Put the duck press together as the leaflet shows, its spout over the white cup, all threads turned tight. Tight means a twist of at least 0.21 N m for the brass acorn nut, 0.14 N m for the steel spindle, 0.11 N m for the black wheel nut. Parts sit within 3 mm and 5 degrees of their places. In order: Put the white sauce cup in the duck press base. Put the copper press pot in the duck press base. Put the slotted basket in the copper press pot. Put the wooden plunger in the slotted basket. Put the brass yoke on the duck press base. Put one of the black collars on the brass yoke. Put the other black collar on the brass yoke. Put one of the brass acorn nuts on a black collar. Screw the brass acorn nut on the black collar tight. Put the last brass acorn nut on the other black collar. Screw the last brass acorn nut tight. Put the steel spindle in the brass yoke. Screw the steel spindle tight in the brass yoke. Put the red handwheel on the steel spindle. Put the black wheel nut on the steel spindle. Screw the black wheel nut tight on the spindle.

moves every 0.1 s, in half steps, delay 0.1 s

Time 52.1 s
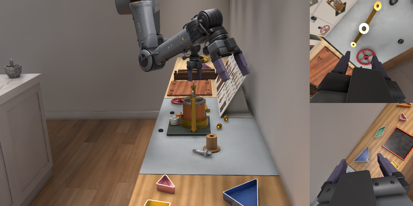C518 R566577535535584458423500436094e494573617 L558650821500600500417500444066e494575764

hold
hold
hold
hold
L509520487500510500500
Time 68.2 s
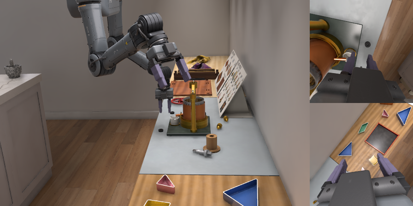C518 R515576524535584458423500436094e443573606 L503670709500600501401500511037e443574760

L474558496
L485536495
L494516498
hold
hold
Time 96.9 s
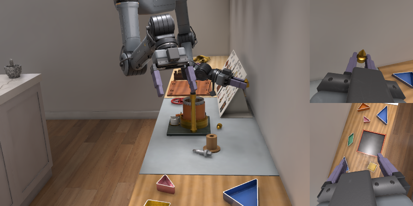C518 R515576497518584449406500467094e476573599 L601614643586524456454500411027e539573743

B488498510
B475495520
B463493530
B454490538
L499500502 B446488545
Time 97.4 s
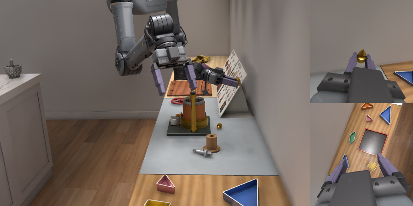C518 R516576503522584450409500459094e468573602 L589614656590524464462500407027e518573751

B442487549
B440487550
B441487549
B445488546
B452489541
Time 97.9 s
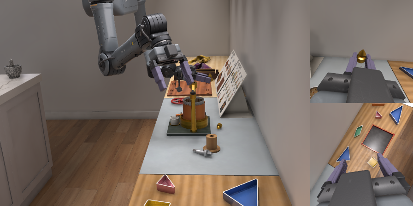C518 R515577516530584455417500444094e453573605 L561614680595524479479500402027e481573760

B461492533
B471494524
B483497514
hold
hold
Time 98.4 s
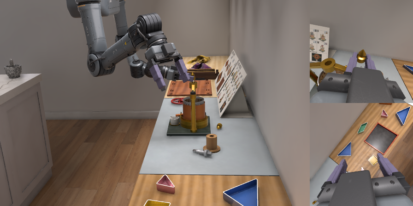C518 R514577524534584458423500436094e442573606 L544614690596524489488500401027e451573763

hold
hold
hold
hold
L499516502
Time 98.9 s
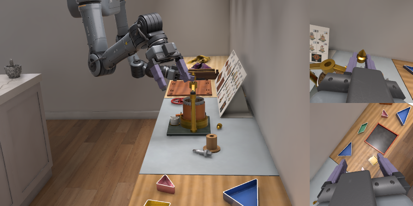C518 R515576524535584458423500437094e443573606 L545614690596524489488500401027e452573763

L499534502
L499546502
L499548502499498502500
L499538502
L500522500
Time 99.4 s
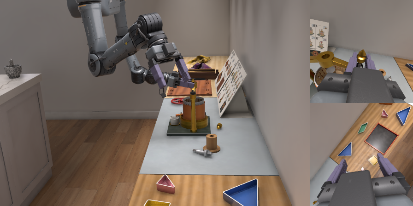C518 R515576523535584458423500437094e443573606 L544625691596524489489500401027e451574758

L500510500
L500504500
hold
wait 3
L503500500
hold
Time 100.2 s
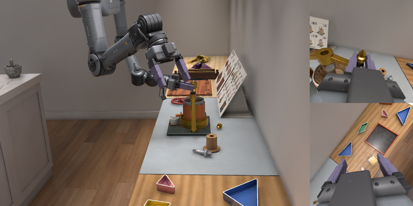C518 R515576524535584458423500436094e443573606 L545626691596524489489500401027e451574757

hold
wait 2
L498502499502500501500
L497504500
L497506500
L499508502
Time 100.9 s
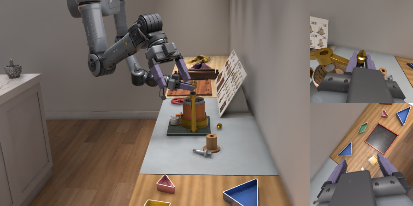C518 R515576524535584458423500436094e443573606 L544627691596525489489500401027e451574757

L500508500
L500506500
L500506500
L500506500500500500513
L501504498
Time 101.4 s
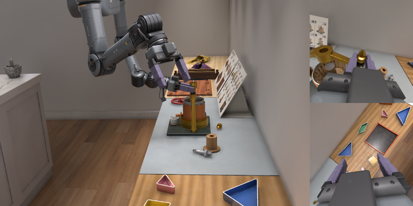C518 R515576524535584458423500436094e443573606 L544629691596525489489500401027e451574756

hold
hold
hold
hold
L499502502500500503500
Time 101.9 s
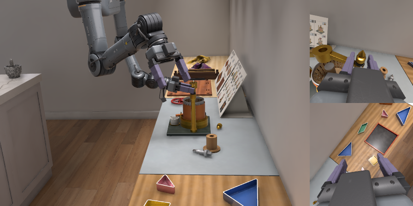C518 R515576524535584458423500436094e443573606 L545629691596525489489500401040e451574755

L499502502503500515500
L500500500504500530500e508494531
L500500500504500538500
L500502500504500538500
L497502500504500538500
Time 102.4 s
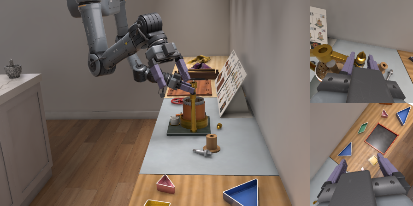C518 R515576524535584458423500436094e443573606 L544630691588546491489501401040e452573761

L498502499503500539500
L500502500504500538500
L499502502504500538500
L498502499504500538500
L500500500504500538500
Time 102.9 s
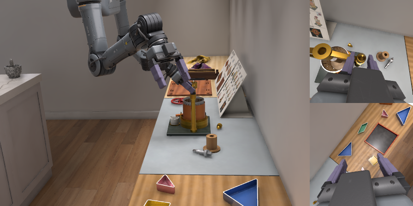C518 R515576524535584458423500436094e443573606 L544630691566575493489501401040e455573761

L500500500503500539500
L499500502503500539500
L497500500504500538500
L498502499504500538500
L500502500504500538500
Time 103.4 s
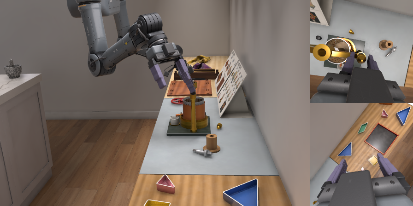C518 R515576524535584458423500436094e443573606 L543631691535594497489501401040e456574749

L498500499504498538500
L497500500504498538500
L500500500504500535500
L500500500502500523500
hold
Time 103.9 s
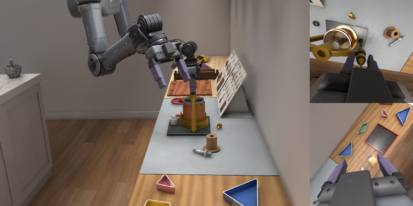C518 R515576524535584458423500437094e443573606 L543631691503600500489500401040e463573736

hold
hold
L500498500501460498500
L500500500501418498500
L500500500500402500500
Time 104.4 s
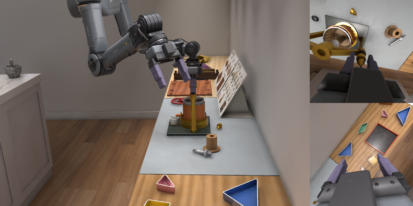C518 R515576524535584458423500436094e443573606 L543631691500600500510500401040e465572735

L500500500500402500500
L500500500500402500500
L498500499500404500500
L498500499501404498500
L500500500501404498500
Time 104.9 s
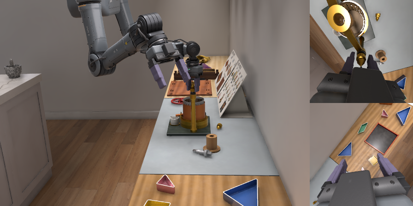C518 R515576524535584458423500436094e443573606 L543631691500600500587500450040e468571732

L502500501500404500500
L500498500500404500500
L500498500502404501500
L500500500502404501500e511496491
L500500500501404498500e504500498
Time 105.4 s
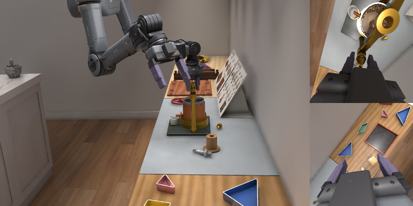C518 R515576524535584458423500436094e443573606 L543631691500600500595500531040e471569727

L499502502501410498500e502500501
L501500498500444500500
hold
L500500500500498500500
hold
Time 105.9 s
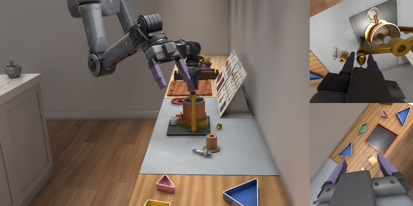C518 R515576524535584458423500436094e443573606 L543631691500600500559500581040e472569727

L500500500500500500460
hold
hold
hold
hold
hold
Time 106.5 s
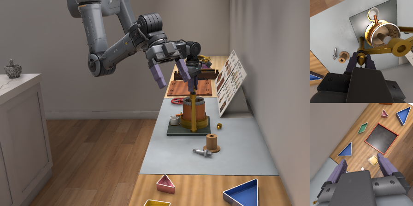C518 R515576524535584458423500436094e443573606 L543631691500600500559500581027e472569727

L500500500500508500500
L500500500500546500500
L500500500500586500500
L500500500500604500500
L500500500500606500500
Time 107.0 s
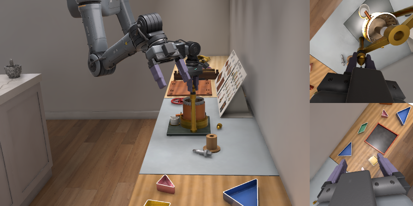C518 R515576524535584458423500436094e443573606 L543631691500600500592500538027e469571730

L500500500500606500500
L500500500502608501500
L500500500502608501500
L500500500499606502500
L500500500499606502500
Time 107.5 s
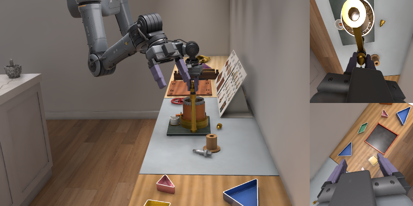C518 R515577524535584458423500436094e443573606 L543631691500600500581500441027e465572734

L500500500502606501500
L500500500502606501500
L500500500502606501500
L500500500502606501500
L500500500502606501500
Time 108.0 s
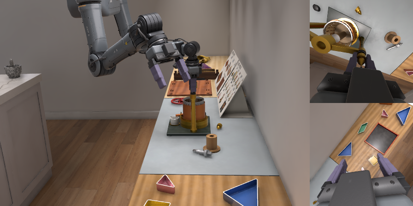C518 R515576524535584458423500436094e443573606 L543631691500600500502500400027e464573735

L500500500502606501500
L500500500502606501500
L500500500500606500500
L500500500500606500500
L501500498502606501500
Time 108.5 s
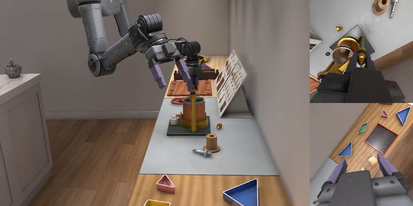C518 R515576524535584458423500436094e443573606 L543631691500600500411500455027e465573735

L500500500502606501500
L500500500499606502500
L500500500499606502500e528490492
L500500500500606500500
L500500500502606501500
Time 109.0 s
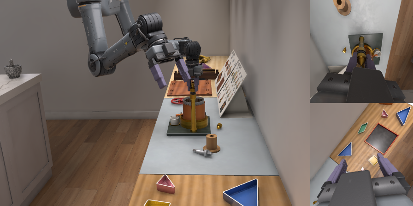C518 R515576524535584458423500437094e443573606 L543631691500600500410500544027e469571733

L500500500502606501500
L500500500500606500500e517494499
L500500500500606500500e504498498
L500500500502606501500e501498498
L500500500502606501500e500500497
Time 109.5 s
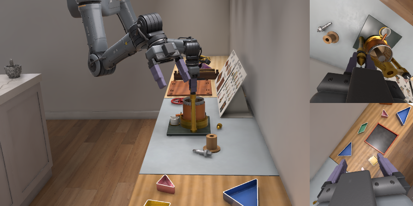C518 R515576524535584458423500436094e443573606 L543631691500600500491500600027e475569733

L500500500499608502500e500500497
L500500500499608502500e498500499
L500500500500600500513e506498500
L500500500500562500500
hold
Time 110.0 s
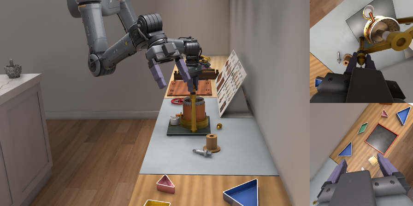C518 R515577524535584458423500437094e443573606 L543631691500600500576500564027e476569733

hold
hold
hold
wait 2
L500500500500456500500
L500500500500412500500
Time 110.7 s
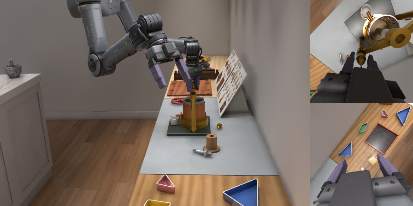C518 R515576524535584458423500436094e443573606 L543631691500600500576500565040e475569733

L498500499500396500500
L498500499500396500500
L500500500501396498500
L500500500501396498500
L499500502501398498500
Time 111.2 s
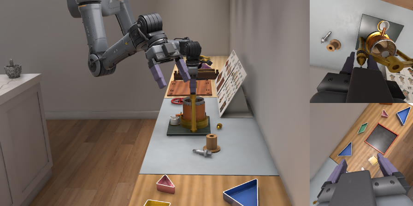C518 R515576524535584458423500436094e443573606 L543631691500600500486500599040e468572733

L500500500501398498500
L500500500501396498500
L500500500500396500500
L500500500500396500500
L500500500501396498500
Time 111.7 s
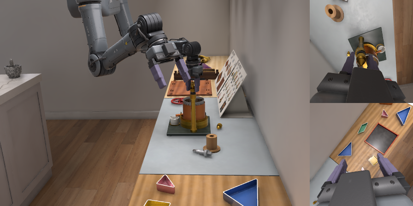C518 R515576524535584458423500436094e443573606 L543631691499600500414499551040e465573734

L500500500501396498500
L500500500501398498500
L500500500501398498500
L500500500500396500500
L500500500500396500500
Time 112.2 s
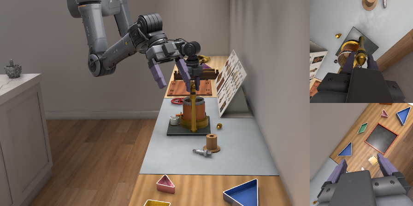C518 R515576524535584458423500436094e443573606 L543631691500600501415500447040e464573735

L500500500501398498500
L500500500501398498500
L502500501500396500500
L500500500500396500500e516492485
L500500500501396498500
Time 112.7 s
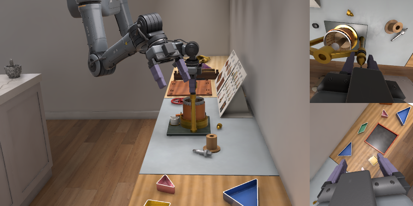C518 R515576524535584458423500436094e443573606 L543631691500600500499500400040e466572733

L500500497501396498500
L500500500500396500500
L500500500500398500500
L500500500500398500500
L500500500500398500500e514492483
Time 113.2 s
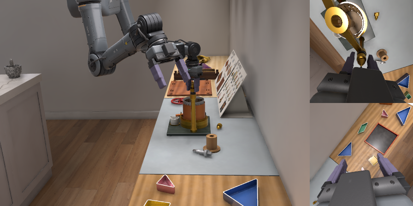C518 R515576524535584458423500436094e443573606 L543631691500600500584500446040e470570728

L500500500502396501500e508496494
L500500500503396500500e503500503
L502500501501396498500e502500501
L500500500500396500500e501500498
L500500500500396500500e500500500
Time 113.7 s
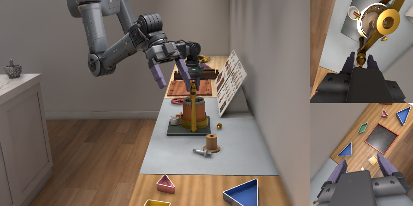C518 R515577524535584458423500436094e443573606 L543631691500600501595500532040e471569727

L500500500501396498500e499500502
L500500500501404498500e500500500
L500500500500440500500
hold
L500500500500496500500
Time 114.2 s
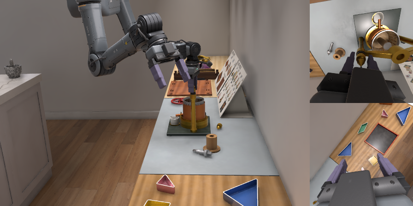C518 R515576524535584458423500436094e443573606 L543631691500600500537500593040e472569726

L500500500
hold
L500500500500502500460
hold
hold
